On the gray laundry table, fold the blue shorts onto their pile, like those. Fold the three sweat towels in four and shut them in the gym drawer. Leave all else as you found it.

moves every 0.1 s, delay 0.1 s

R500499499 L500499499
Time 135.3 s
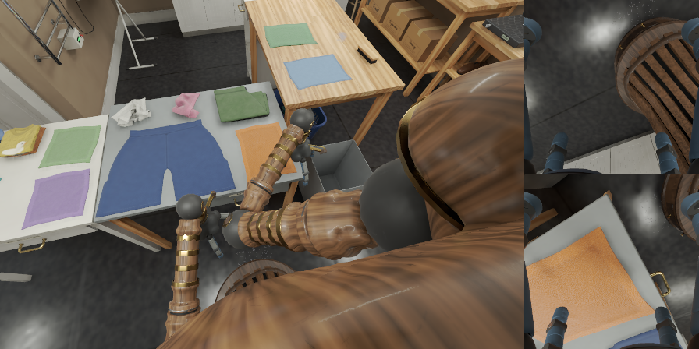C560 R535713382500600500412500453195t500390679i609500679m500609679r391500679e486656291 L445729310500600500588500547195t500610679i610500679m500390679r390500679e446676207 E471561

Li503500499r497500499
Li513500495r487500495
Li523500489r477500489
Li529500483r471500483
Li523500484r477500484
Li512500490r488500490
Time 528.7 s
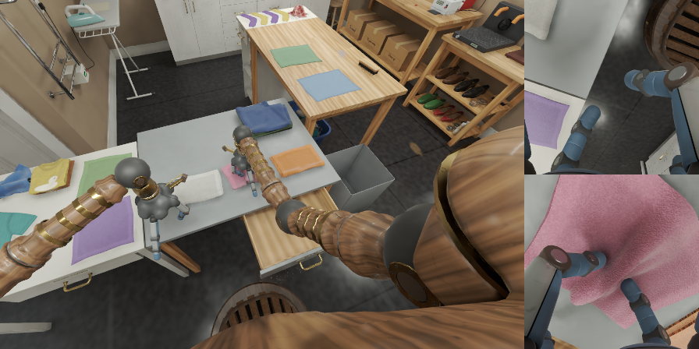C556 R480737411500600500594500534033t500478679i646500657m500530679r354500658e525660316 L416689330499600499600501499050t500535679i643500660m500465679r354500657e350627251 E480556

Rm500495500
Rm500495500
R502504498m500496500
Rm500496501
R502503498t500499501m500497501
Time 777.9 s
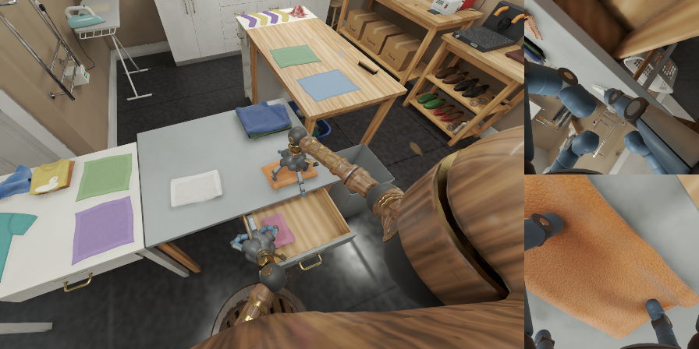C556 R537738410500600500406500465151t500415679i646500657m500585679r354500657e594650325 L489728332472558577520582446014t500500679i534500632m500466632r466500632e450673192 E480556

R488505480e500506492
R487505479e498507491
R487504479
R488504480
R488505480m502502501
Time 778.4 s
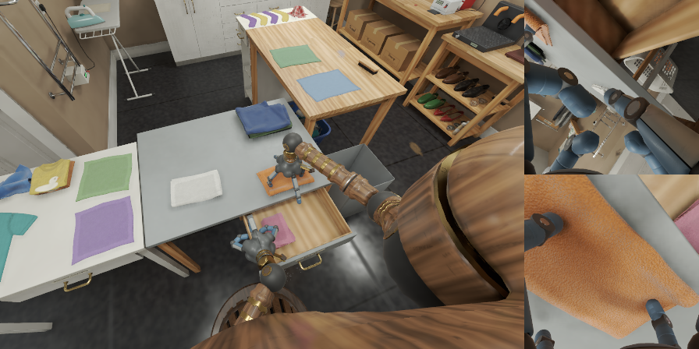C556 R531738401500600500406500465151t500415679i646500657m500586679r354500657e594653320 L489728332472558577520582446014t500500679i534500632m500466632r466500632e450673193 E480556

R488505479t500503500
R488504480
R488505481
R488505481
R488505481500501499500
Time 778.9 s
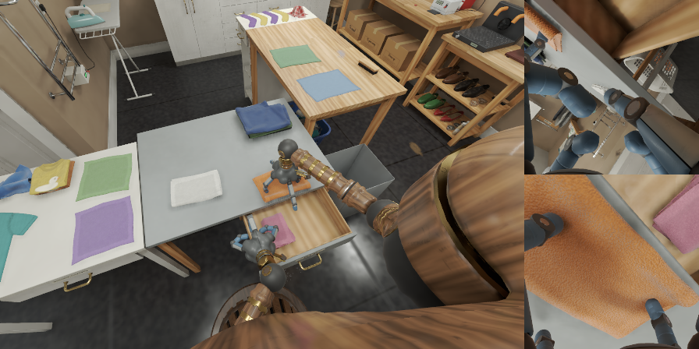C556 R525738392500600500406500465150t500415679i646500657m500585679r354500657e594656315 L489728332472558577520582446014t500500679i534500632m500466632r466500632e450673193 E480556

R489505481
R490505482
R490505483m502503500
R490505484
R491505484
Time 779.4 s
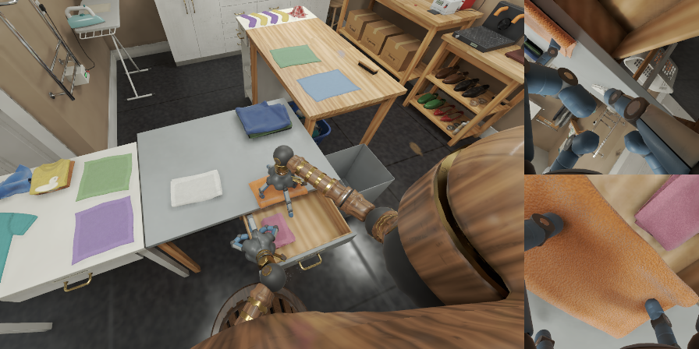C556 R520738384500600501406500466149t500415679i646500657m500584679r354500657e593660309 L489728332472558577520582446014t500500679i534500632m500466632r466500632e451673193 E480556

R491505485
R492505486
R492505486
R492505487
R493505489
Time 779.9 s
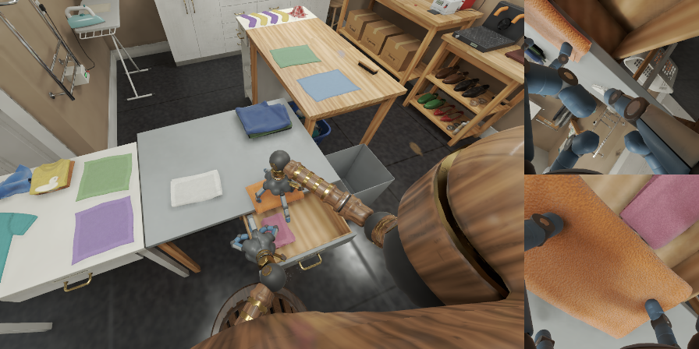C556 R516738378500600501406500466150t500415679i646500657m500585679r354500657e592662306 L489728332472558577520582446014t500500679i534500632m500466632r466500632e450673193 E480556

R496505492m503503500
hold
hold
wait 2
R498501496t500504500m502498500
R498496496t500509500m501491500
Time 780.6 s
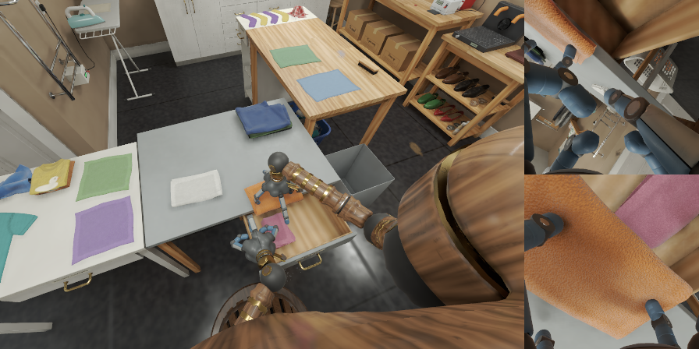C556 R516738377500600500406500466150t500416679i646500657m500585678r354500657e592662306 L489728332472558577520582446014t500500679i534500632m500466632r466500632e451673193 E480556

R498491499t500512500m500487500
R499487502m500487500 L500499499
R499489503499500500500t500505500m499487500 L504500501501501500500
R499493504499501500500t500503500m500488500 L508502503502501501500
R499496505499501499500t500504500m500488500 L511503505502500501500
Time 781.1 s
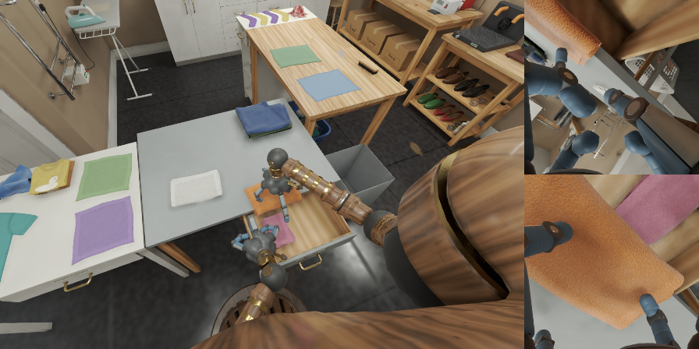C556 R515733377500600499406500466121t500428679i646500657m500569678r354500657e592661307 L490728333473557577519582446014t500500679i534500632m500466632r466500632e451673193 E480556

R499497505499501499500t500509500m500488500 L511504506502500501500
R499496507498501500500t500512500m500488500 L513504507502500501500
R498496507498502500500t500512500m500488500 L514504507502500501500
R498497508t500512500m500496500 L515505508502500501500
R498497508499502499500t500512500m500496500 L515506509502500501500
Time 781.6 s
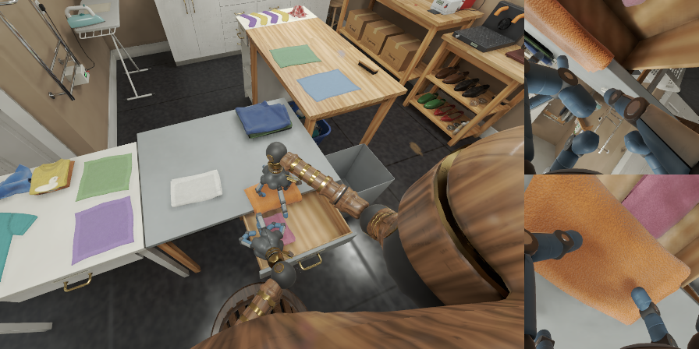C556 R515732381501600496405500469088t500443679i646500657m500551679r354500657e589660312 L497730337471553579517585450014t500500679i534500632m500466632r466500632e450675202 E480556

R499497509498502499500t500506499i499500501m500491498r501500501 L516507510502501501500
R499498510t500517494i496500504m500471490r504500503 L517508510502501501500
R498498510498501500500t500501500i501500500m500500501r501500500 L517508511502500502500
R498499510498502499500t500511498i497500503m500491498r502500501 L516509511502500502500
R498500511498502499500t500494503i502500498m500514505r497500498 L516510512502501501500
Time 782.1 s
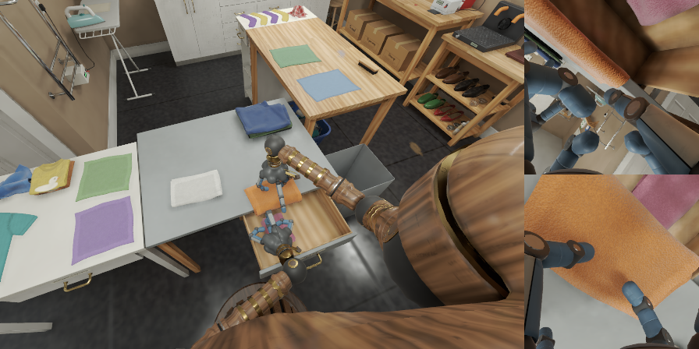C556 R514731387503600492404500472061t500458677i645500659m500538676r356500659e585657319 L507735344469548582514588454014t500500679i534500632m500466632r466500632e447677226 E480556

R498500510498502500500t500495502 L516510512502501501500
R498500510499502500500 L516510512502500501500
R499501510499502499500i501500499 L516510511502500501500
R499502509498502499500 L516509510501501501500
R498502509 L515509510501501501500
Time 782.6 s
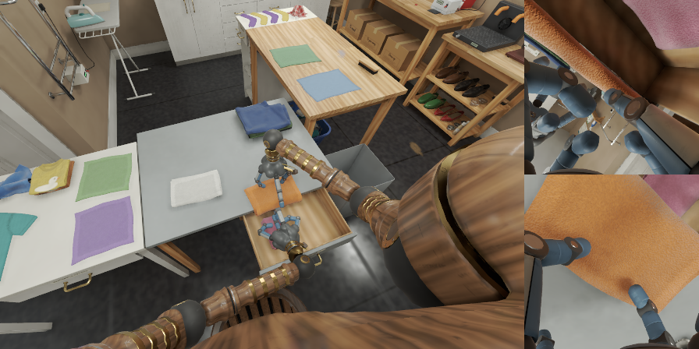C556 R513732392503599488403500475074t500453679i646500657m500547679r354500658e583654324 L516740350468543585511590459014t500500679i534500632m500466632r466500632e449674247 E480556

R498502508499501500500 L515509509501500501500
R498504507499502500500 L515509508501500501500
R498506504 L514509508
R499507502 L513508507
R499507500 L512507506
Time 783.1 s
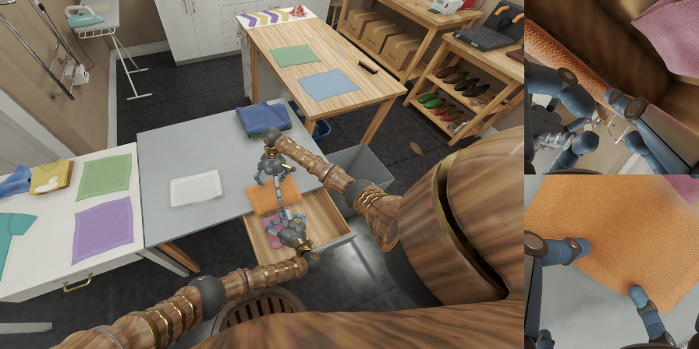C556 R513735396503599485402500478074t500453679i646500657m500547679r354500658e579652329 L524746355467540586509592461014t500500679i534500632m500466632r466500632e460668262 E480556

R499506499 L510506505
R499505499 L510506505
R499505499 L508506504
L504503502
hold
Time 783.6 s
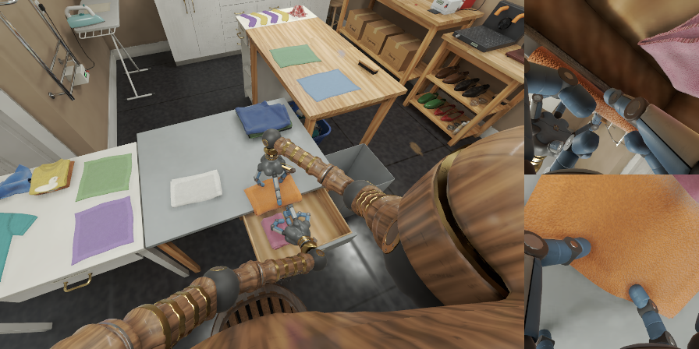C556 R512737397503599486403500478074t500453679i646500657m501546678r354500658e578653329 L529749359467540586509592461014t500500679i534500632m500466632r466500632e471663267 E480556

Rm499501501 L500499499
Rm498502501
hold
R500500498
R500497498
R501496496m498502501 L499499499
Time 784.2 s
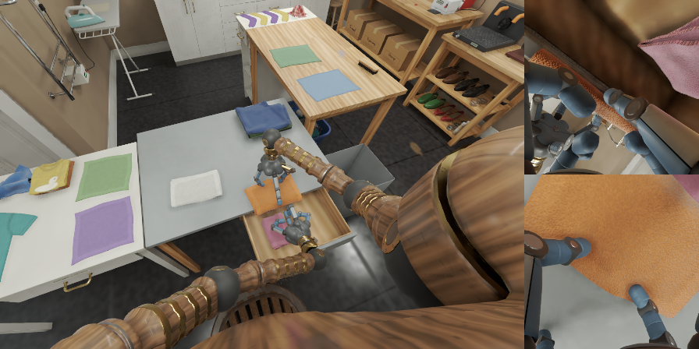C556 R512737397503599486403500478074t500453679i646500657m501546678r354500658e578653329 L529749359468541585509591460014t500500679i534500632m500466632r466500632e471663267 E480556

R502497495m498502501
R502499494
R501502495
R500504497m501501500
R500504498t500499500
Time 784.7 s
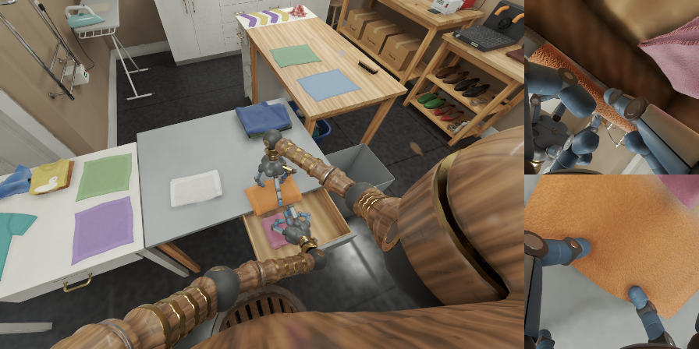C556 R513737395503599486403500478075t500453679i646500657m498548679r354500658e579654327 L529749358468541585509591460014t500500679i534500632m500466632r466500632e471663267 E480556

Rm502501500
hold
Rm502501501
Rm502501501
Rm503501501
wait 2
Rt500499501
R500501498
hold
Rt500502500m501499501
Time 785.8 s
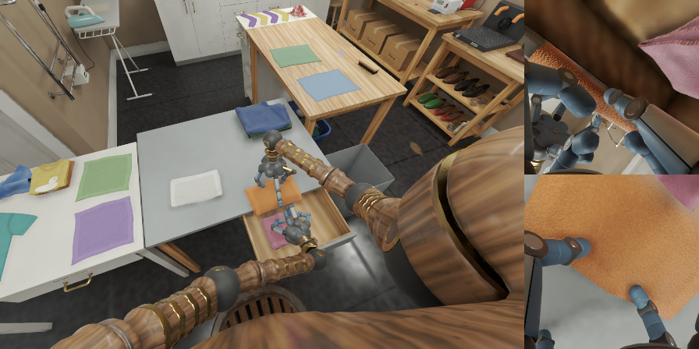C556 R513737395503599486402500478074t500453679i646500657m500547679r354500658e579654327 L529749358468541585509591460014t500500679i534500632m500466632r466500632e471663267 E480556

Rt500505500m500496500
Rt500505500m500495500
Rt500505500m500495500
Rt500505500m500495500
Rt500505500m500496500
Rt500505500m500496500
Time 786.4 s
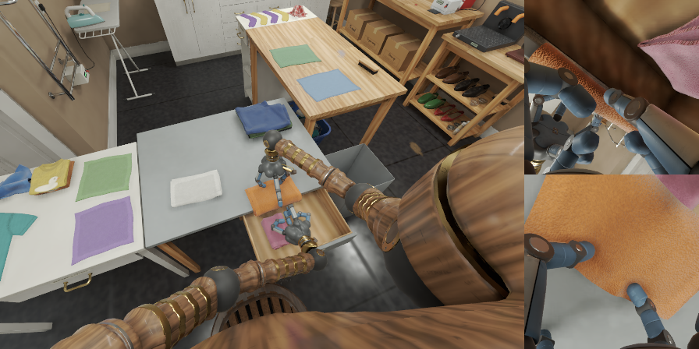C556 R513737395503599486403500478062t500460679i646500657m501542679r354500658e579654327 L529749358468541585509591460014t500500679i534500632m500466632r466500632e471663267 E480556

R500501499t500505500m499496500
Rt500505500m499496501
Rt500505500m499496501
Rt500506500m499495500
Rt500506500m499494500
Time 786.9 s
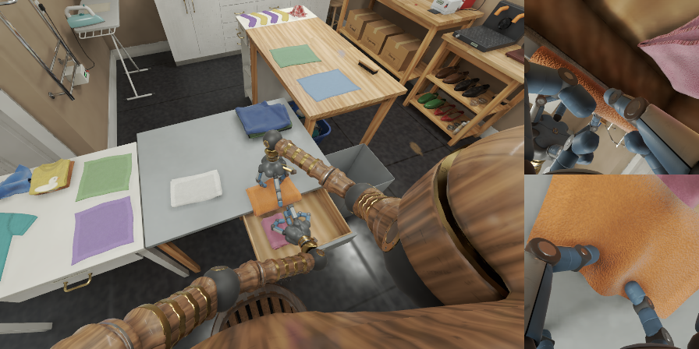C556 R513737395503599486403500478050t500468679i646500657m501537679r354500658e579654327 L529749358468541585509591460014t500500679i534500632m500466632r466500632e471663267 E480556

Rt500506500m499494500
Rt500506500m500495500
Rt500506500m500495500
Rt500506500m499495500
Rt500506499m499495500
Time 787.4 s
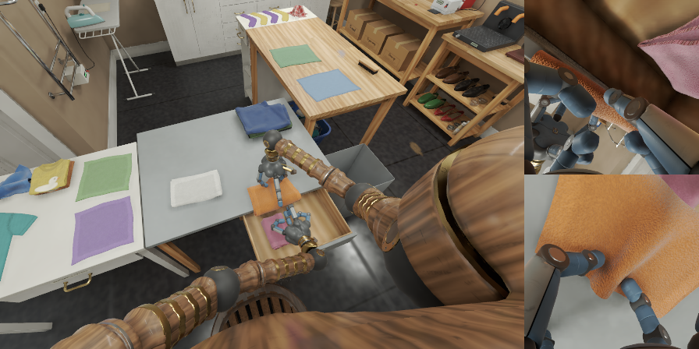C556 R513737395503599486403500478035t500476679i646500657m501530679r354500658e579654327 L529749358468541585509591460014t500500679i534500632m500466632r466500632e471663267 E480556

Rt500506499m499495500
Rt500505500m499495500
Rt500504500m499495500
Rt500505500m499495500
Rt500505500m499495500
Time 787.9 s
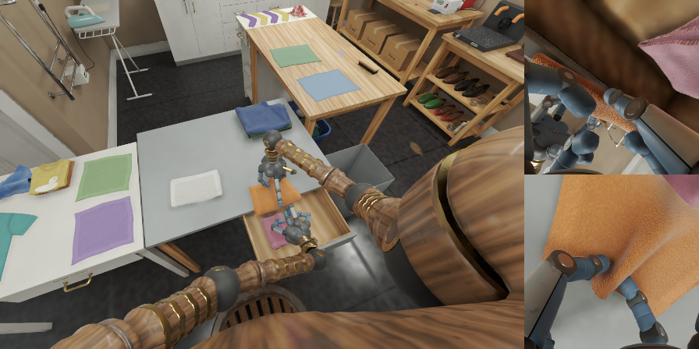C556 R513737395503599486403500478019t500484679i646500657m501523679r354500658e579654327 L529749358468541585509591460014t500500679i534500632m500466632r466500632e471663267 E480556

Rt500505500m499495500
Rt500505500m499495500
R500502499t500506500m499495500
Rt500505497m499493497
R500502499t500518488i495500505m499474484r503500503
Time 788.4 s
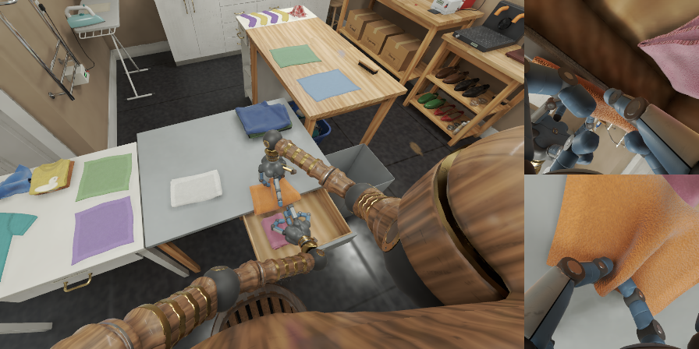C556 R513737395503599486403500478011t500490680i646500657m501520680r354500658e579654327 L529749359468541585509591460014t500500679i534500632m500466632r466500632e471663267 E480556

R500502499t500529479i492500506m499459470r507500506
R500501499500500499500t500532476m499455464r508500507
Ri490500508m499456465r508500506
R500501499i494500504r508500506
Ri497500502r508500506
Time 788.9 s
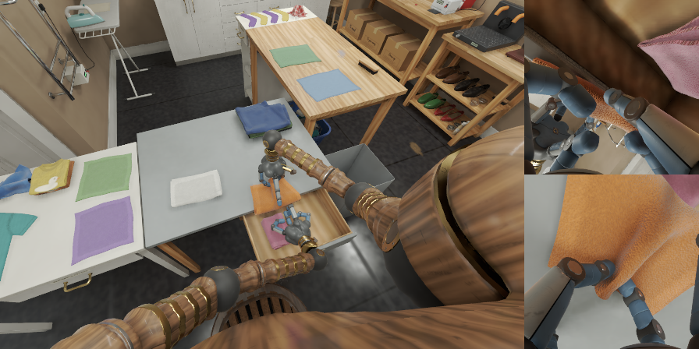C556 R513737395503599486403500478005t500492678i633500669m501517678r363500665e579654327 L529749358468541585509591460014t500500679i534500632m500466632r466500632e471663267 E480556

R500502499i498500501r508500505
Ri495500503r508500505
Ri495500503r506500504
Ri495500503r508500505
Ri496500502r508500505
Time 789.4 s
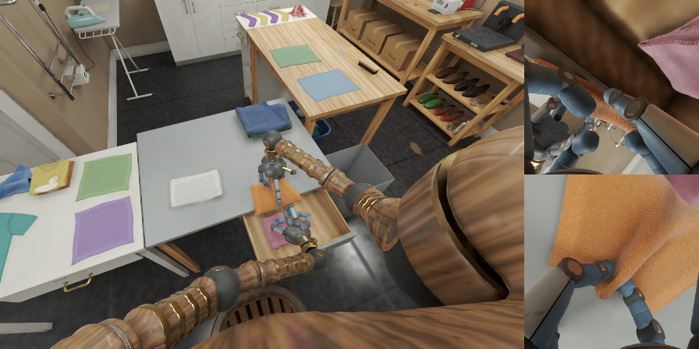C556 R513737395503599487403500478005t500492678i627500672m501517678r367500668e579654327 L529749359468541585509591460014t500500679i534500632m500466632r466500632e471663267 E480556

R500503499i496500502r508500505
R500503498i497500502r508500505
Ri496500502r508500505
Ri497500501r508500505
Ri499500500r508500505
Ri498500500
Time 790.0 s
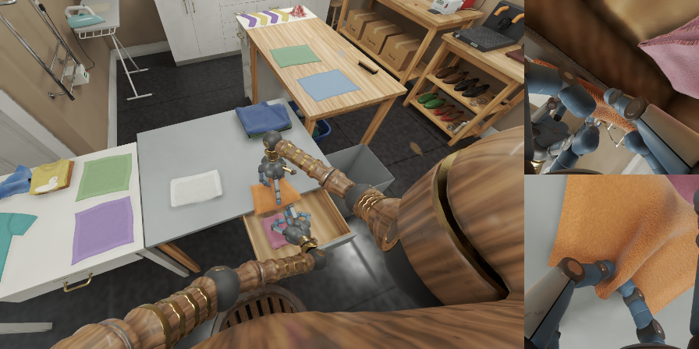C556 R513737395503599487403500478005t500492678i619500676m501517678r369500670e579654327 L529749359468541585509591460014t500500679i534500632m500466632r466500632e471663267 E480556

Ri497500501
Ri496500502
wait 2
R500503498498501499500i499500500 L497503503
R500503498497503499500 L495507507
R501502498497504499500 L495508509
R501501498497505499500 L496508509
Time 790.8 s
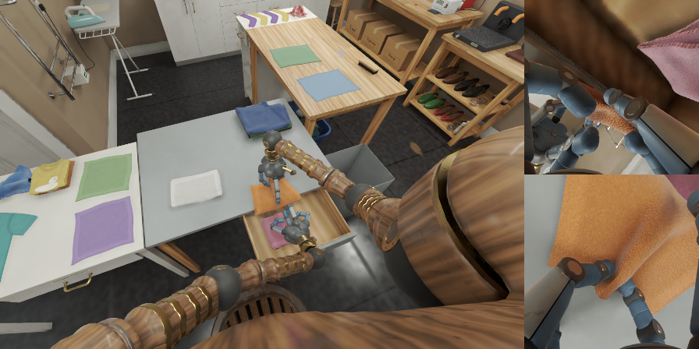C556 R513737396503599487402500480005t500492678i615500677m501517678r369501670e579654327 L528751360468540586509591460014t500500679i534500632m500466632r466500632e473662268 E480556

R501501498497505499500r507498504 L496505509500500500500
R501500498497505499500 L495503510
R501500498497505499500 L495502510
R500499498497505499500r507498504 L495500510
R500499498497505499500r507498504 L496498509
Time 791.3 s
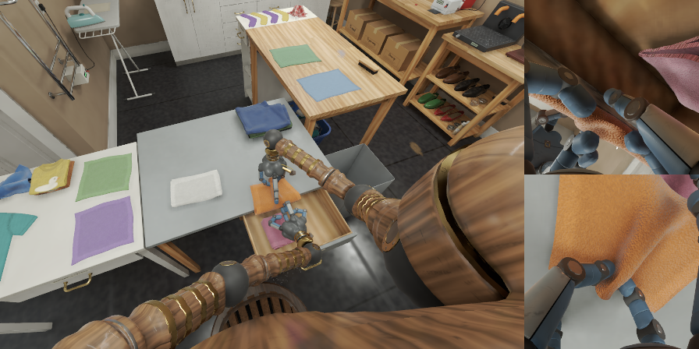C556 R513737395502599486401500487005t500492678i615500677m502517678r372502671e578654326 L526754366467540586509591461014t500500679i534500632m500466632r466500632e477659270 E480556

R501499498497505499500t500530477r507498504 L497496506
L498493502
L499491498
L499489497502500501500
L500487498504500501500
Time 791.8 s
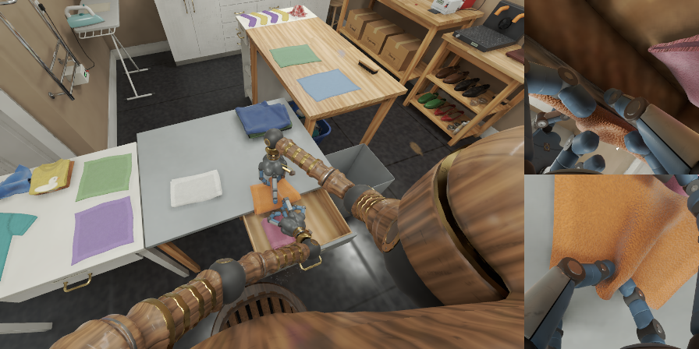C556 R513736395502599484400500492005t500493678i615500677m502517678r374502672e578655326 L525752369467541585509591460014t500500679i534500632m500466632r466500632e474660271 E480556

R500500498r506498503 L500486498505500501500
R501499498 L500487498505500502500
R501497497 L500486498
R500495497r506499503 L499486498
R500493497r506499503 L498485499
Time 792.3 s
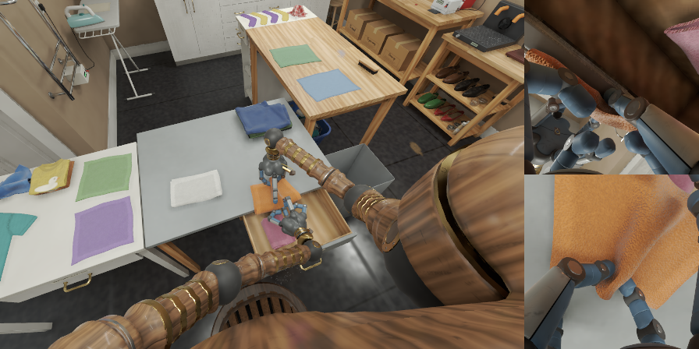C556 R513735395502599484400500492005t500493678i615500677m502517678r377501674e578655326 L525745368467534588507594466014t500500679i534500632m500466632r466500632e471661270 E480556

R500490498r505499502 L499485499e491501504
R500489499t500528479m498459469r504500502 L499485499
R500489499t500523484i497500501m498465476r505500502 L499486500
R500492499t500518489i494500502m498473483r507500503 L499491499
Rt500514492i496500502m498478488r504500502
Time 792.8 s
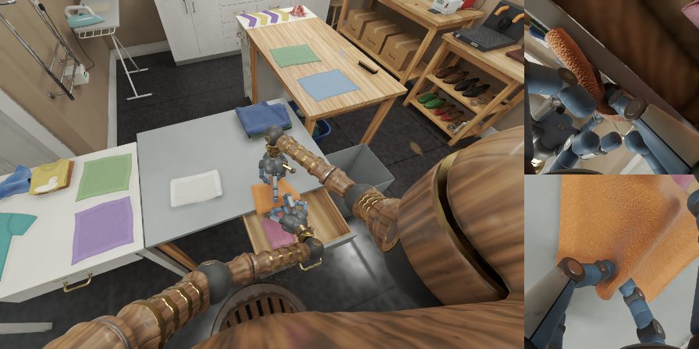C556 R514730394502599483400501493005t500492678i614500678m502517678r386500678e579654326 L525737368467534588507594466014t500500679i534500632m500466632r466500632e464663270 E480556

Ri501500500m498477487r501500500
Rt500515491r498500499
R500498498i503500499r497500498 L499498500
R500492498 L499491500
R499485498501501501500i502500499r498500499 L499485500
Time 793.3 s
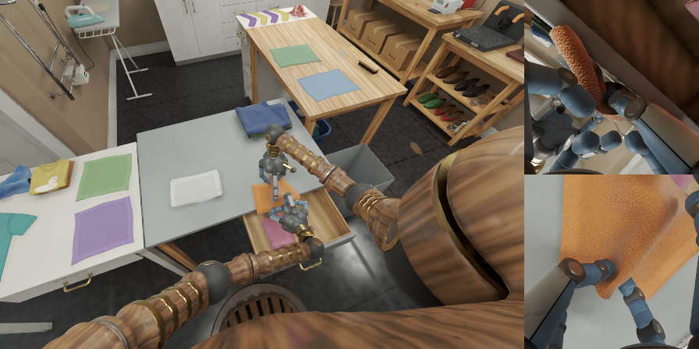C556 R514729394502598483400501493006t500492679i614500678m502518679r386500678e579654326 L525735369466534588507594466014t500500679i534500632m500466632r466500632e463664270 E480556

R499482499502501501500 L499482500
R500483498 L499481500
R500483498 L499481499
R499483499 L498482500
R499484500 L499481500
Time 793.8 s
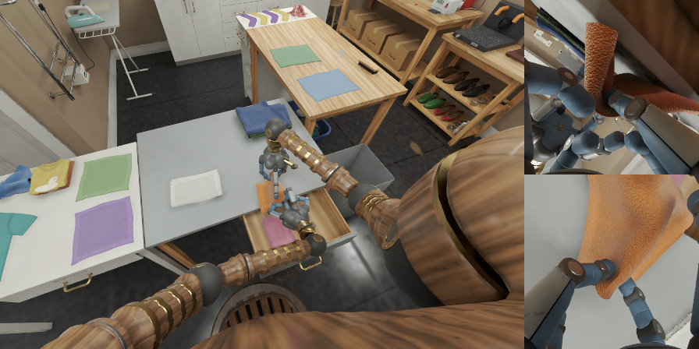C556 R514721394501599485400500494006t500492679i615500677m502518679r385500677e581654326 L525727369467534588507594466014t500500679i534500632m500466632r466500632e459665270 E480556

R499483499e503493508 L499481500
R500483499 L499482500
R500484500 L499482500
R499484499e503493508 L499483499
R499485499e505491510 L498485500
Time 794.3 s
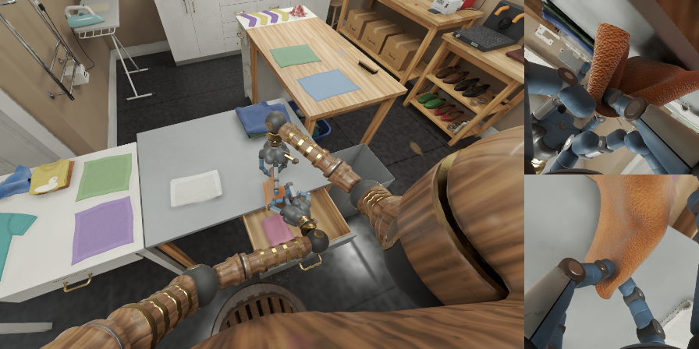C556 R513712394501599485400500494006t500492679i615500677m502518679r385500677e583651328 L525717370467534588507594466014t500500679i534500632m500466632r466500632e456666269 E480556

R500487499e506490510 L499487500
R499489499e506490510 L499488500
R499491500e505489510 L499490500
R499493500e504491508 L499493500
Re502494506
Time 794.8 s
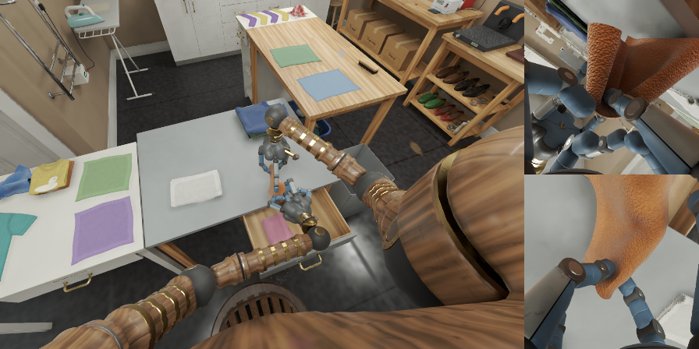C556 R513706395501599485400500494006t500492679i615500677m502518679r385500677e586647332 L525711370467534588507594466014t500500679i534500632m500466632r466500632e454667268 E480556

L499498499
hold
hold
hold
hold
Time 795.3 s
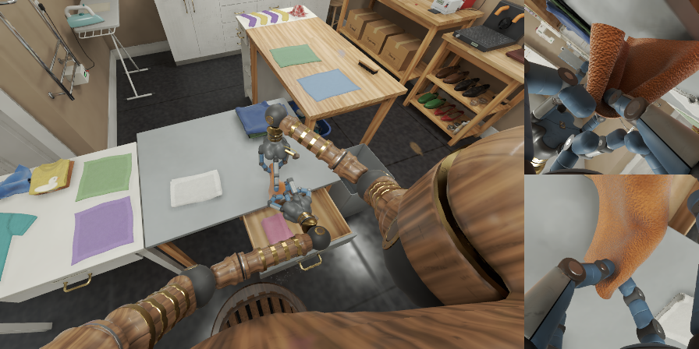C556 R513706395501599484400500494006t500492679i615500677m502518679r385500677e587645334 L525710370466534588507594466014t500500679i534500632m500466632r466500632e454667268 E480556

hold
hold
hold
hold
hold
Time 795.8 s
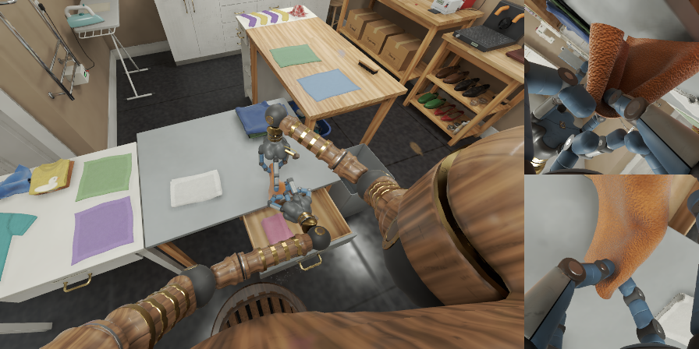C556 R513706395501599484400500494006t500492679i615500677m502518679r385500677e587645333 L525710370466534588507594466014t500500679i534500632m500466632r466500632e454667268 E480556

hold
hold
hold
hold
hold
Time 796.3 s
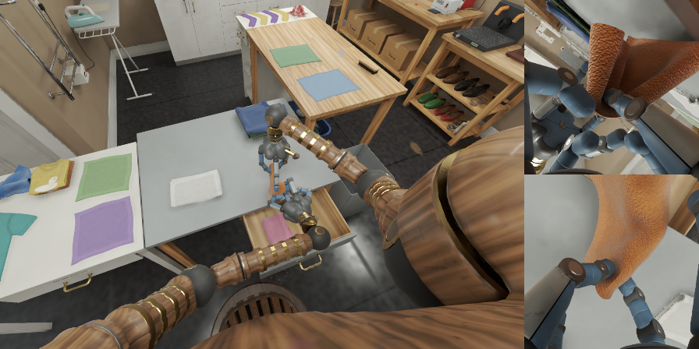C556 R513706395501599484400500494006t500492679i615500677m502518679r385500677e587645333 L525710370466534588507594466014t500500679i534500632m500466632r466500632e454667268 E480556

hold
hold
R502497501501500498500e501494506 L502498501
R505496503501500496500e504489510 L506497503
R506496504501500496500e505486512 L508497504
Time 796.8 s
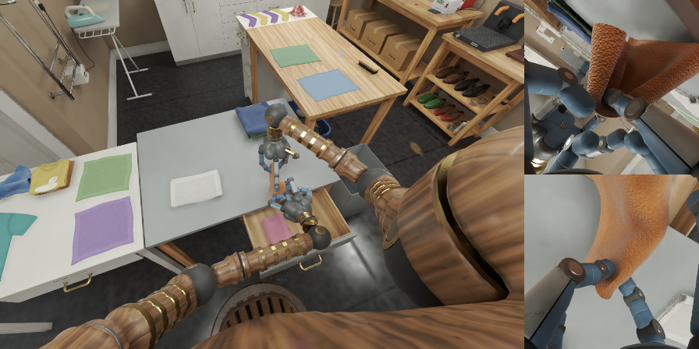C556 R514705396503599485400502494006t500492679i615500677m502518679r385500677e588644334 L525710371466534588507594467014t500500679i534500632m500466632r466500632e454666269 E480556

R507497504501499496500e505486512 L509498504
R509497505502499496500e505486511 L509497505
R509497506502500496500e505486511 L510497505
R510497506502500495500e506483513 L511497505
R510498505501500495500e504486511 L512497506
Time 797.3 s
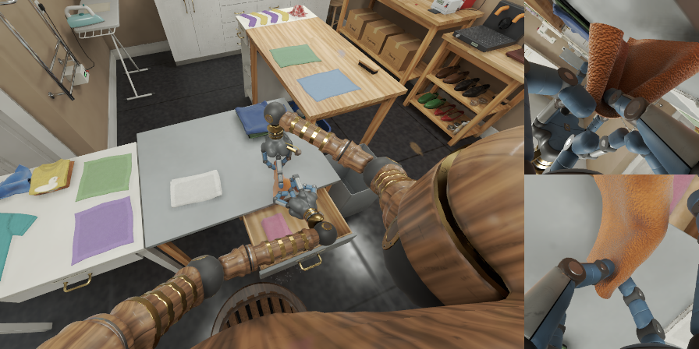C556 R520704399512599488401511493006t500491679i615500677m502517679r385500677e592635341 L532709375466534588507594467014t500500679i534500632m500466632r466500632e461662275 E480556

R511498506501500496500 L513497507
R512498507502500496500 L513498507
R512499507502500495500 L513499506
R512499506502500495500 L513499506
R512499506502499496500 L513499507
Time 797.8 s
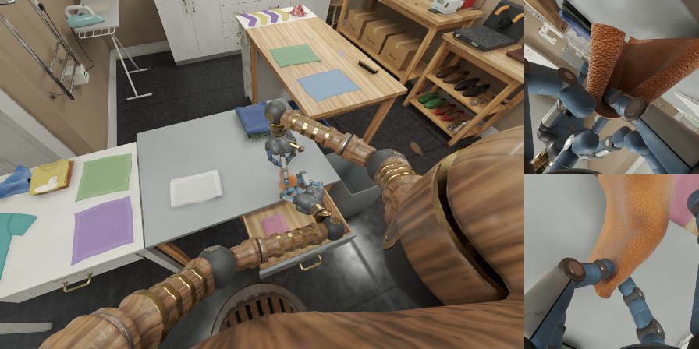C556 R526704403519598490402519493006t500491679i615500677m502517679r385500677e592632343 L538709378466534588507594467014t500500679i534500632m500466632r466500632e468658279 E480556

R512500507502499496500 L513499507
R512501506502500495500 L513499506
R511501505502500495500 L513500505
R510501505502500495500 L512501506
R509501505502500495500 L510502505500500499500
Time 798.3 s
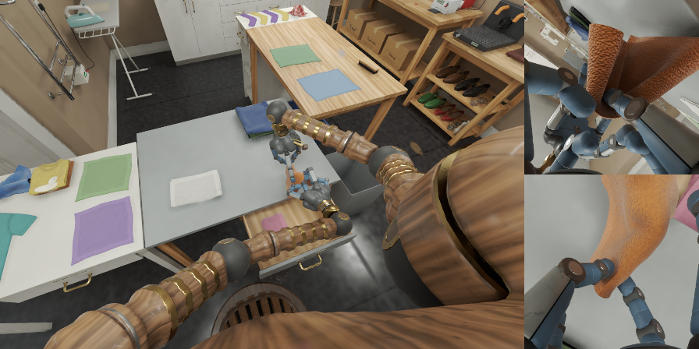C556 R534705408528596494404528493006t500491679i615500677m502517678r385500677e593630345 L546710383466534588507594467014t500500679i534500632m500466632r466500632e480650282 E480556

R508503504502500496500 L509502504
R506504502501499496500 L508504502
R503506500501499495500 L505505500
R500507499502500495500 L501506499
R496506497 L497505498
